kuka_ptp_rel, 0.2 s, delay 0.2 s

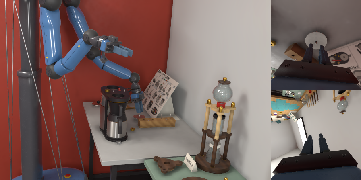R joints 30 -1 138 0 -59 0, 508 -463 546, 85 -49 -21, 50 87 0, 23. L joints -7 19 52 6 -56 -22, 571 135 64, 24 -11 -96, 45 89 1, 23. Torso joints 845. Base. Camera 602 -1868 781, -3 96 -28, 100 5 7

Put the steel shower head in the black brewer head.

R: PTP_REL {A1 -0.08, A2 0.00, A3 0.02, A4 -0.10, A5 -0.01, A6 0.05}
L: PTP_REL {A1 0.14, A2 1.49, A3 -4.10, A4 0.74, A5 2.22, A6 -0.68}
